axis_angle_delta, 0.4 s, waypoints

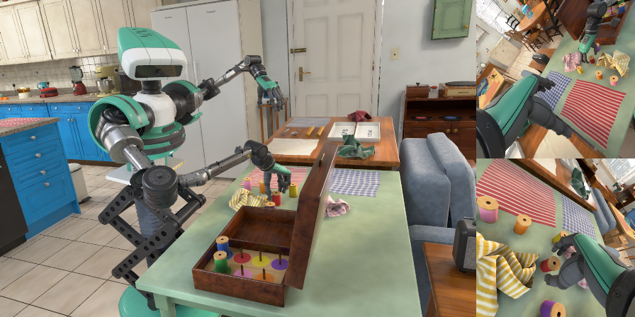R 507 24 51, 0 -1 -100, 43 90 -1, 52, tips 15 13 124, 24 80 126, 6 80 125, -10 40 66, -21 39 59. L 399 336 304, 0 0 -100, -82 57 0, 96, tips 15 12 123, 21 -106 124, 4 -106 125, -13 -107 122, -28 -104 102. Base. Camera 815 -1042 564, -37 87 -32, 93 36 -9

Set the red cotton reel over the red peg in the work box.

right position: 0.0 0.0 -0.6; rotation: 0.11 -0.96 -0.26 0.1; gripper: 5.2; thumb: 0.0 0.0 0.0; index: 0.0 0.0 0.0; ring: 0.0 0.0 0.0; little: 0.0 0.0 0.0
left position: 0.0 0.0 0.0
base: 0.0 0.0 0.0
